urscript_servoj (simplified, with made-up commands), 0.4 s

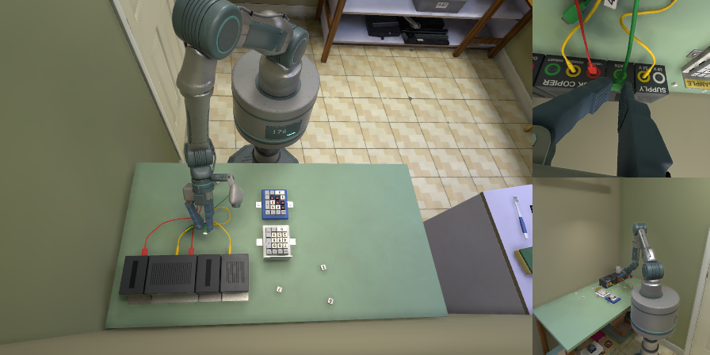R joints 50 47 122 128 37 -153, 487 -357 120, 69 -9 -71, 31 94 18, 15. Torso joints 283. Base. Camera 762 -290 1039, -40 16 -90, 25 97 6
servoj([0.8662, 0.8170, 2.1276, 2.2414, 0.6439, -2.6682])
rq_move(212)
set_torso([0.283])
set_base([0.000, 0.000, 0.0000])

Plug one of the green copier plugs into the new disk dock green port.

servoj([0.8723, 0.9999, 1.9617, 2.0663, 0.7135, -2.5844])
rq_move(255)
set_base([0.000, 0.000, -0.0001])
